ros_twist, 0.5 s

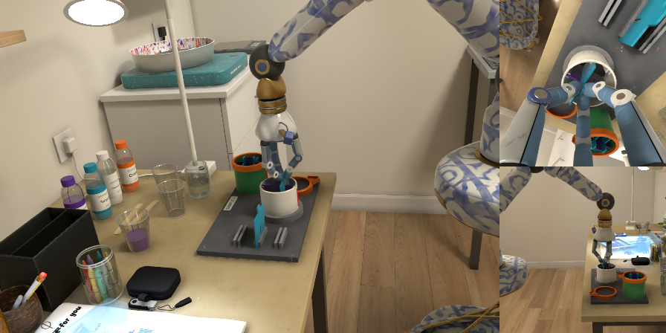R 555 -40 119, -3 1 -100, 97 -25 -4, 1, tips 0 -10 146, 6 5 146, -6 5 145. Camera 560 893 566, 6 -91 -41, -99 -2 -11

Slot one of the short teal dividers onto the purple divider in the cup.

twist: {linear: {x: 0.030, y: 0.054, z: 0.040}, angular: {x: 0.00, y: -0.06, z: 0.00}}
gripper: {position: 0.012}
thumb: {thumb_x: 0.000, thumb_y: -0.014, thumb_z: -0.001}
index: {index_x: 0.018, index_y: 0.007, index_z: 0.001}
middle: {middle_x: -0.016, middle_y: 0.007, middle_z: 0.001}
